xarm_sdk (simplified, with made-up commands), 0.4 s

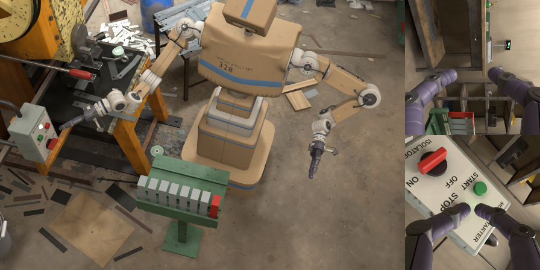R 674 -563 310, 72 -67 -18, 55 40 73, 4, tips 0 -11 146, 0 10 146. L 447 432 201, 100 4 -6, 6 -1 100, 36, tips 0 26 146, 0 -26 146. Base. Camera 1386 203 1655, -54 -15 -83, -33 94 5
right.set_servo_cartesian([674.1, -563.5, 309.7, 103.8, 41.1, 56.3])
right.set_gripper_position(27)
right.move_thumb(0.0, -10.5, 145.9)
right.move_index(0.0, 10.1, 146.4)
left.set_servo_cartesian([447.0, 432.4, 201.4, 93.6, -0.8, 92.4])
left.set_gripper_position(241)
left.move_thumb(0.0, 26.3, 146.1)
left.move_index(0.0, -26.0, 146.1)
base.move(0.0, 0.0, 0.0)

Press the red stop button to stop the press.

right.set_servo_cartesian([687.9, -607.2, 315.5, 104.7, 41.9, 55.4])
right.set_gripper_position(26)
right.move_thumb(0.0, -10.7, 146.0)
right.move_index(0.0, 10.0, 146.1)
left.set_servo_cartesian([446.8, 432.5, 201.4, 93.6, -0.8, 92.4])
left.set_gripper_position(242)
left.move_thumb(0.0, 26.4, 146.1)
left.move_index(0.0, -25.9, 146.1)
